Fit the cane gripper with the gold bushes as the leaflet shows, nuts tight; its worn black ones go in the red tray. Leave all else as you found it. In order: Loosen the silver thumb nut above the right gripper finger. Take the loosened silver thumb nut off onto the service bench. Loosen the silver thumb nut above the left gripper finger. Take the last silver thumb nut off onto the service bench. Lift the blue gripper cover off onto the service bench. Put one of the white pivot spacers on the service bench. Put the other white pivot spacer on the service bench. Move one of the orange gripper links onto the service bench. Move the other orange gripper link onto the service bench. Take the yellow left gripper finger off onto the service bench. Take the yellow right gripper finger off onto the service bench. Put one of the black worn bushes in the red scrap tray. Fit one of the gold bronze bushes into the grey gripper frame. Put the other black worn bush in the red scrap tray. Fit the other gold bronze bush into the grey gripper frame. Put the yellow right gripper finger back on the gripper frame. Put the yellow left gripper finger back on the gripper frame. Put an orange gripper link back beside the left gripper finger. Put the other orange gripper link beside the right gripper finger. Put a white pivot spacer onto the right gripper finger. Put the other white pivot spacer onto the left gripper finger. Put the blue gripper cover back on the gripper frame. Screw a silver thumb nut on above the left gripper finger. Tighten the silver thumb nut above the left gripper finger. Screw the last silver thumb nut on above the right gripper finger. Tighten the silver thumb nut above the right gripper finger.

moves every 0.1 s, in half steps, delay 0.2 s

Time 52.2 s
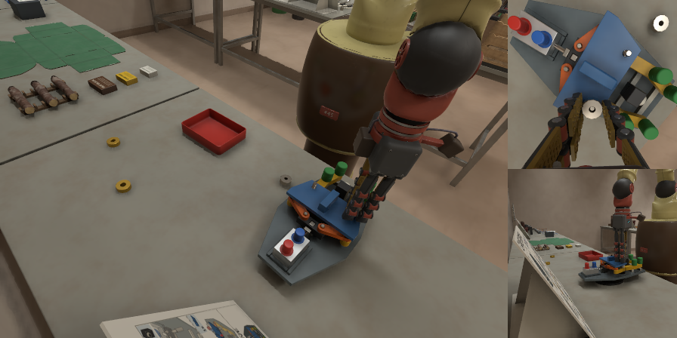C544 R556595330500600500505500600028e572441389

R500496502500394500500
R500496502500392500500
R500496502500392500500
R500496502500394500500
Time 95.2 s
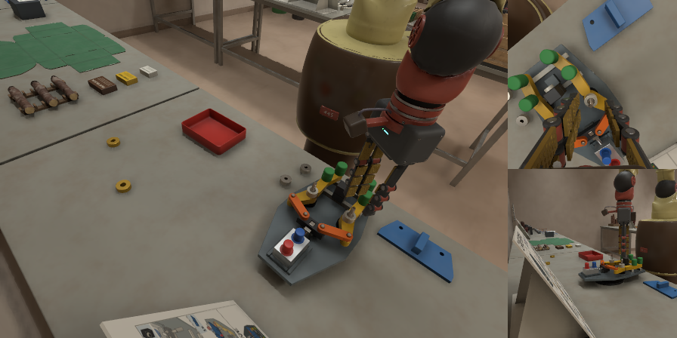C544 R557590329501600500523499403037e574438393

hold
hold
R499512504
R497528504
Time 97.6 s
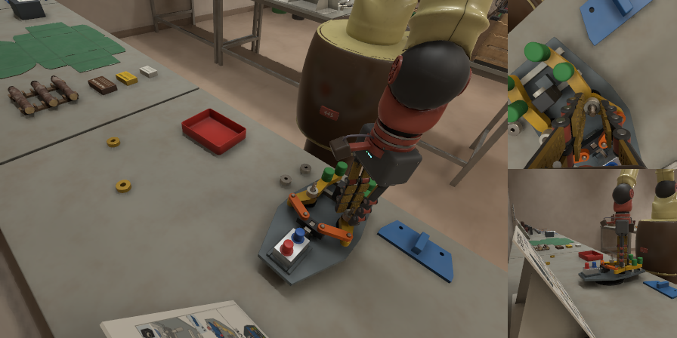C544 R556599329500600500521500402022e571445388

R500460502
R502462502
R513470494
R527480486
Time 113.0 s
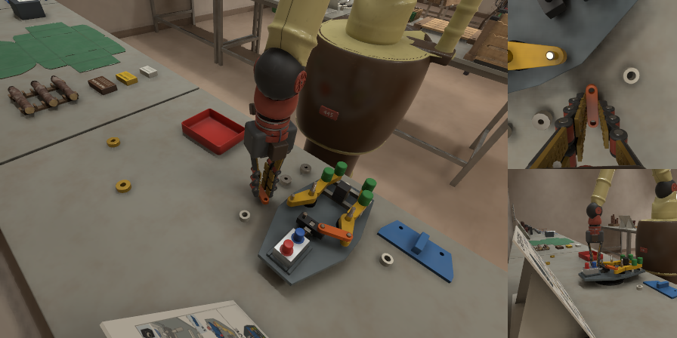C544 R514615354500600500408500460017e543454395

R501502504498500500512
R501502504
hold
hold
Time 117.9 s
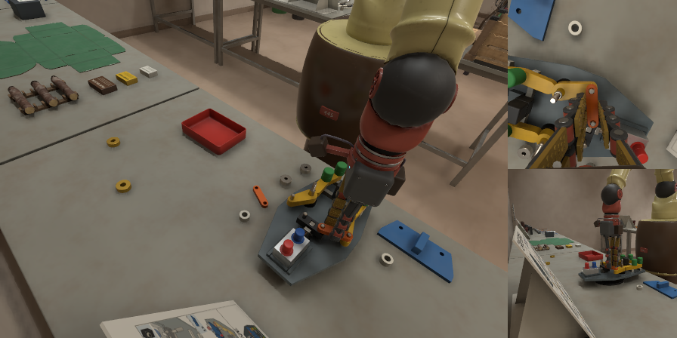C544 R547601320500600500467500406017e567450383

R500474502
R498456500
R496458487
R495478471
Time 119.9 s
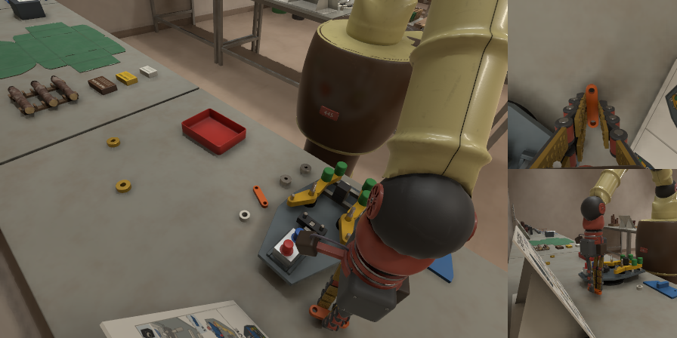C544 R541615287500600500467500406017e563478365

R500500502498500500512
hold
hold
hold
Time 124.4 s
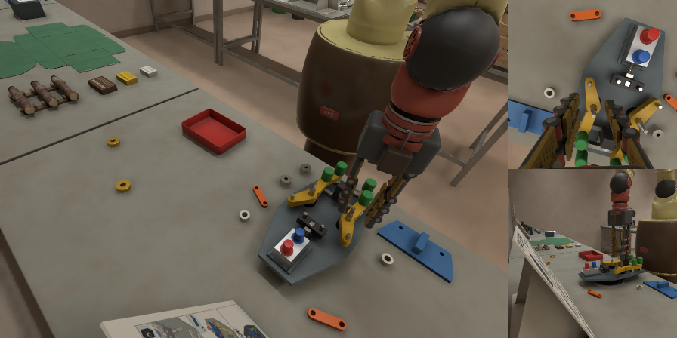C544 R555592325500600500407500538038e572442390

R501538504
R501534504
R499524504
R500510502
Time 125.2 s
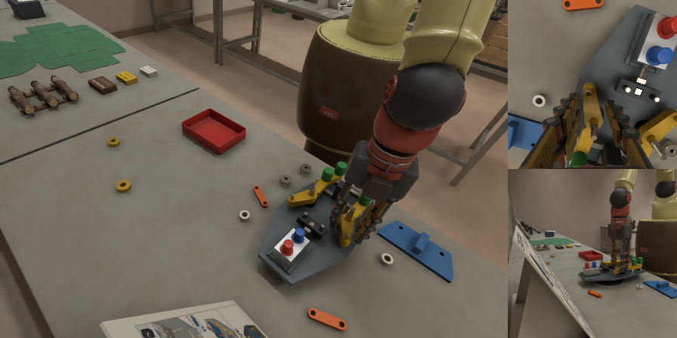C544 R555605325500600500407500538038e570450384

hold
hold
hold
hold
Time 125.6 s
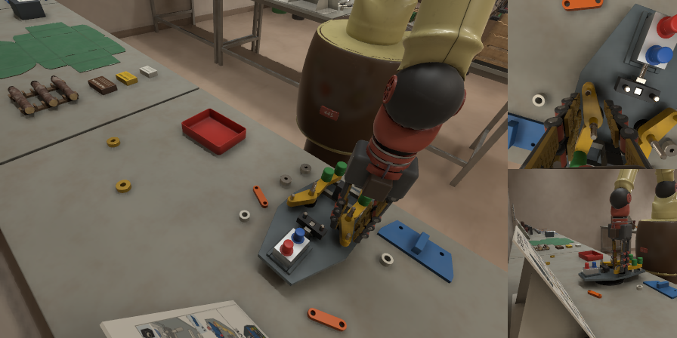C544 R555605325500600500407500538031e570450384

hold
hold
hold
hold
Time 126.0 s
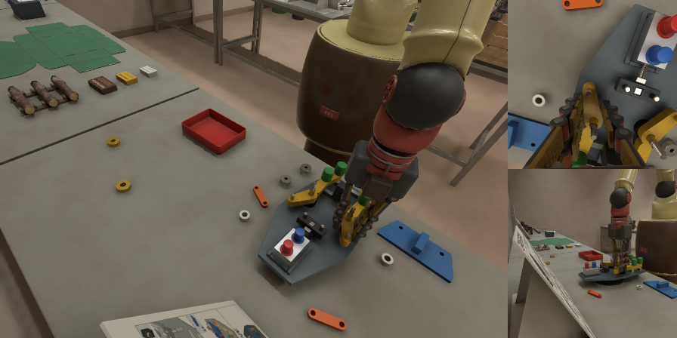C544 R555605325500600500407500538025e570450384

R500486502
R500472502
R500454502
R500442502
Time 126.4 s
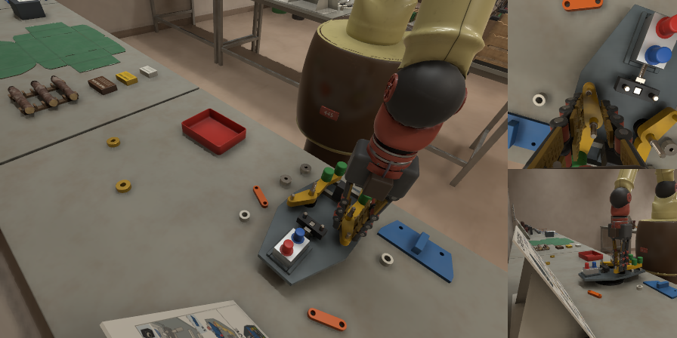C544 R555603325500600500407500538025e570449384

R500438502
R500442502
R500456500500504498500
R501472494500506498500
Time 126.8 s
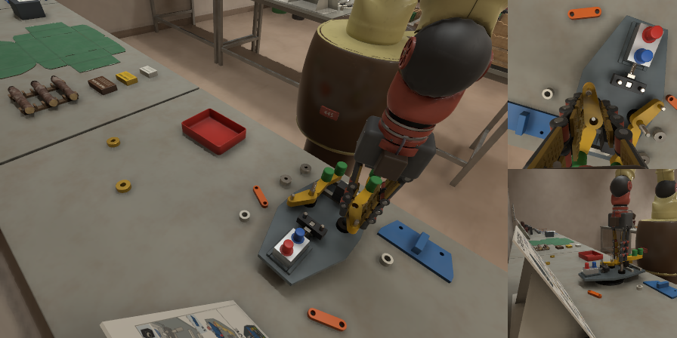C544 R555592325500600499407500538025e572443389

R502486490502510500500
R503494484502514500500
R504504474500522500500
R507516467500528500500
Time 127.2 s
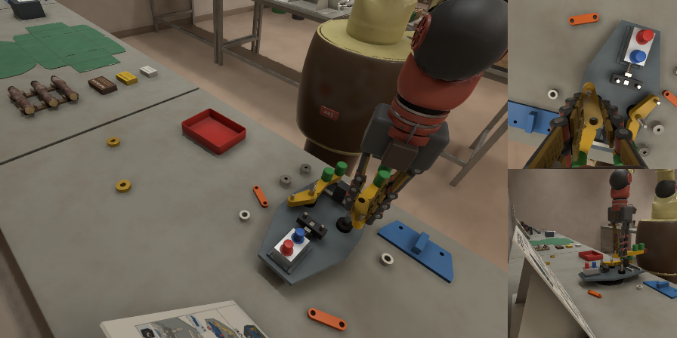C544 R555587323500600500410500543025e572440391

R509526459500532500500
R507532457498534500500
R507534459498536500500
R506536461498536498500
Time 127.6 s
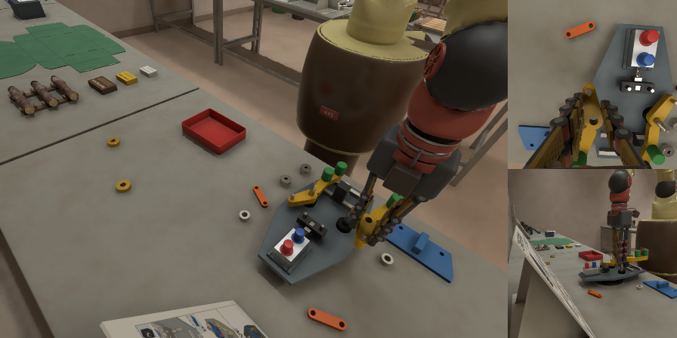C544 R557592314500600501421499562025e573445385

R506540461498534498500
R507544459498534500500
R509548459498534500500
R508548461498532500500
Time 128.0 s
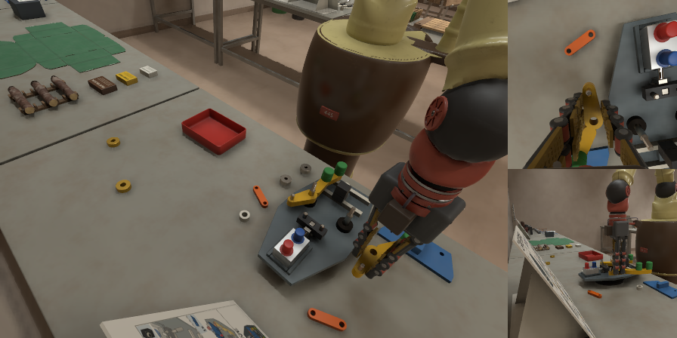C544 R558602305500600501441500581025e573455377

R505542470498526500500
R503532482498518500500
R501516494
hold
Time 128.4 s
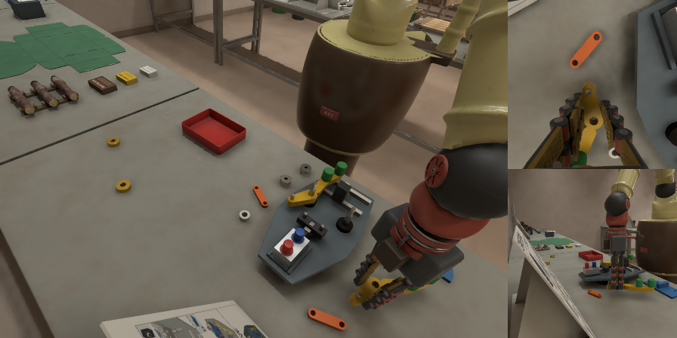C544 R560613297500600500460500592025e573467369

hold
hold
hold
R502508502
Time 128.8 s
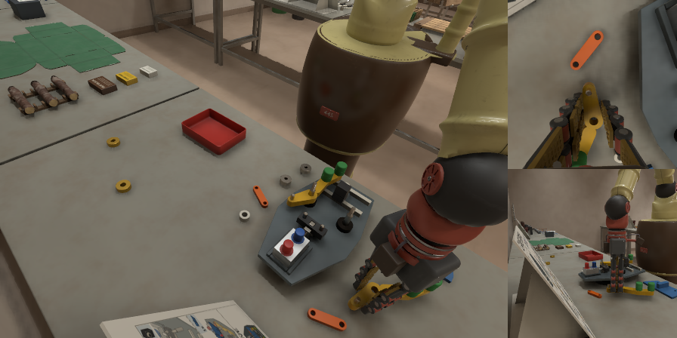C544 R560614296500600500461500592025e573469368

R502516502
R499516504
R500506502500500500514
R500500502500500500513
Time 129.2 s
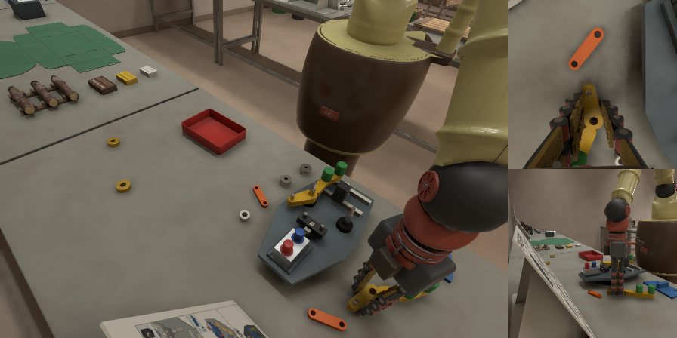C544 R560617296500600500461500592025e573471367

hold
hold
hold
hold
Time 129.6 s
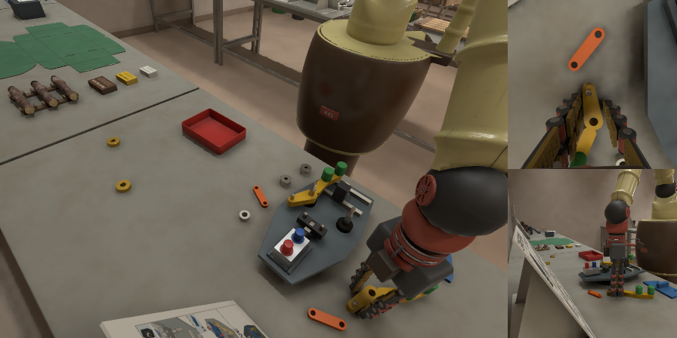C544 R560618296500600500461500592032e573472367

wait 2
R499486504
R500472502
R500460502
R499452506
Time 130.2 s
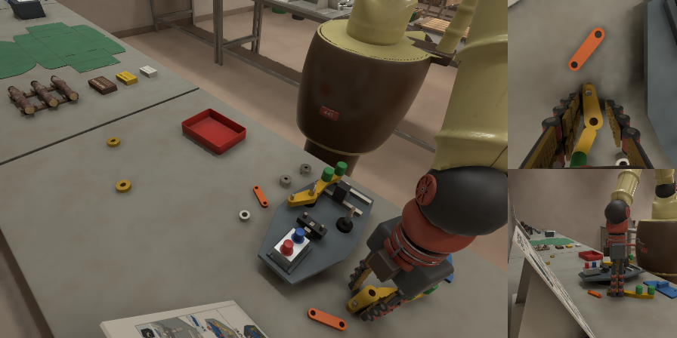C544 R560617296500600500461500592038e573471367

R493448519500502500500
R482444536500504500500
R472444558500506498500
R464448571500506498500
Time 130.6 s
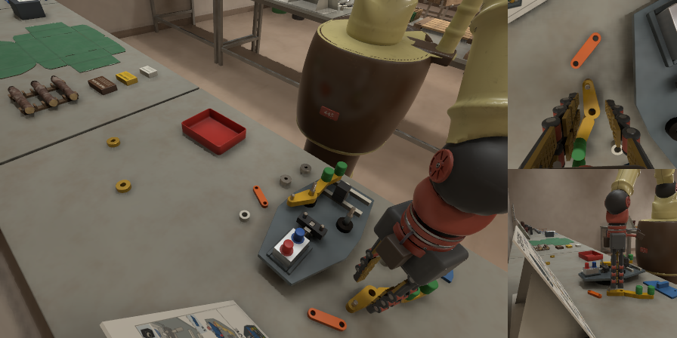C544 R559608297500600500462500592038e573464371

R461452579502506500500
R459456580502506500500
R458462582502506500500
R458466584502508500500
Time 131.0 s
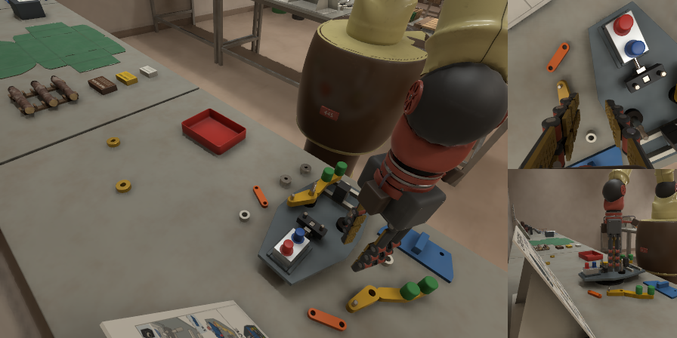C544 R552598311500600499466501594038e570451381

R458470586502508500500
R458474584502506500500
R461484579502506500500
R467494568502506500500
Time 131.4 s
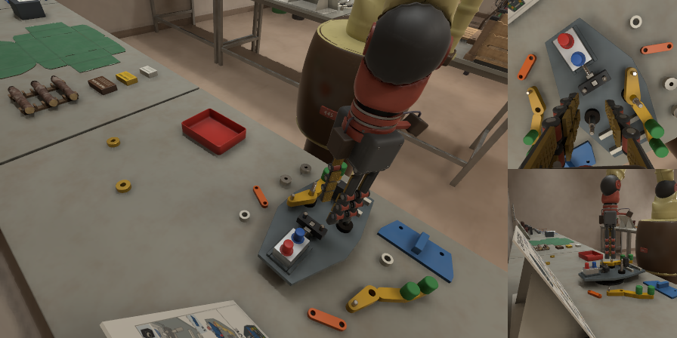C544 R543591329500600499471501596038e566441393

R478504545502504500500
R488508522
R496506510
hold
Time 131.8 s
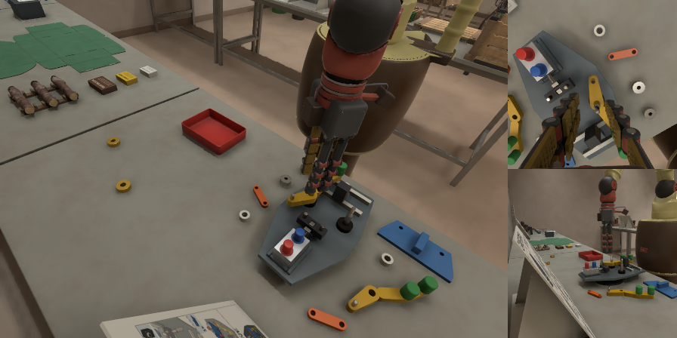C544 R536589342501600499475501597038e562437400

hold
hold
R499512504
R498530502
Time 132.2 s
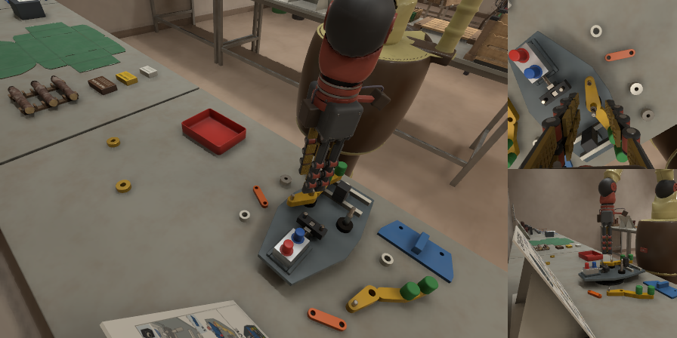C544 R535591343500600500475500597038e562437400

R498540502
R498538500
R501538504
R501534504
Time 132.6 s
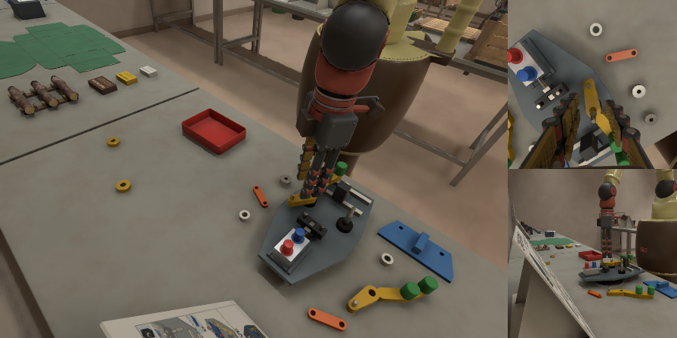C544 R535596343500600500475500597038e560441397

R499524504
R500512502
hold
hold
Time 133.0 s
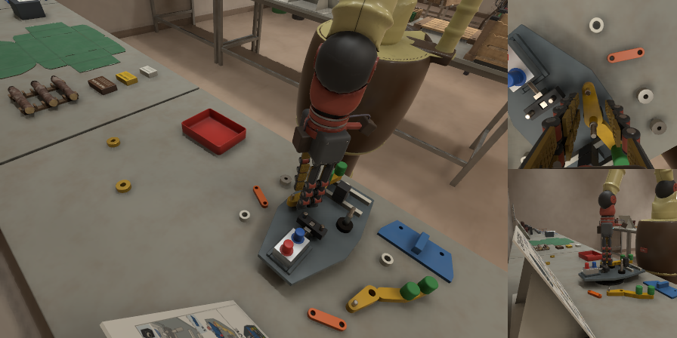C544 R535604343500600500475500597038e558446393

R500496502500500500475
Re492496485
R500496502
hold
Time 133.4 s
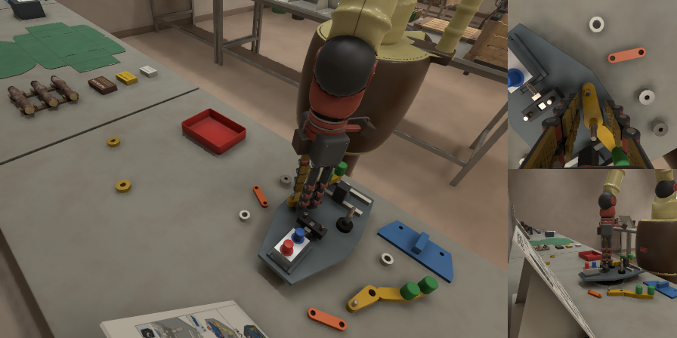C544 R535605343500600500475500597038e558447393

hold
hold
hold
hold
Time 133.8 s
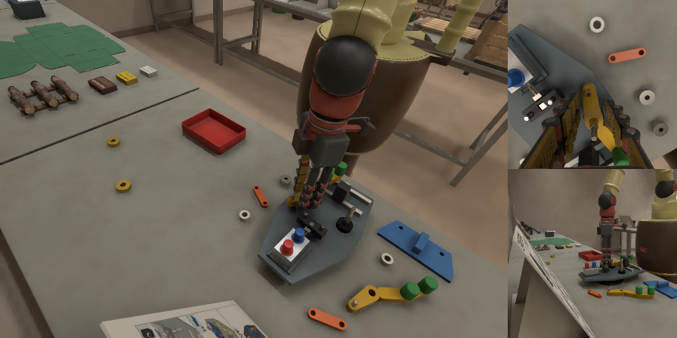C544 R535605343500600500475500597038e558446392

hold
hold
hold
hold
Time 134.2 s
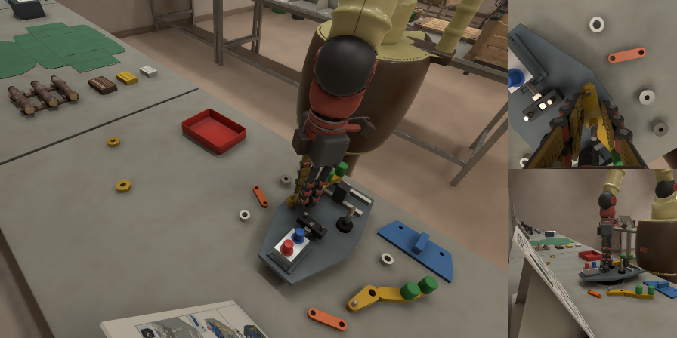C544 R535605343500600500475500597025e558446392

hold
hold
R499486504
R499472504
R500454502
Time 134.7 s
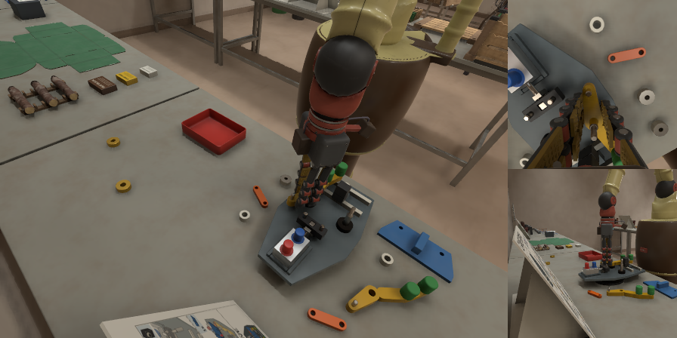C544 R535605343500600500475500597025e558446392

R500442502
R500438502500500500500
R500442502
R497458506
